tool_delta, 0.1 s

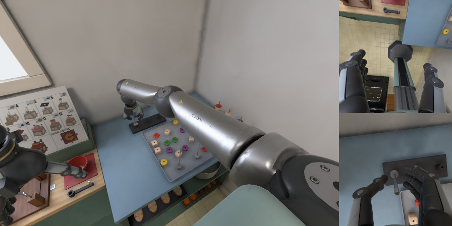R -222 622 656, -11 93 36, 90 -7 44, 32, tips 0 -26 145, 23 25 147, 0 23 147, -23 25 147. L -289 364 129, 0 100 0, 85 0 53, 126, tips 0 76 145, 23 -74 147, 0 -74 147, -23 -74 147. Base. Head -32 42. Camera 729, 0 67 74, 100 0 0

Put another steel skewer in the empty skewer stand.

R492500493500500500501t500500500i500500500m500500500r500500500 L500500500 B500500500
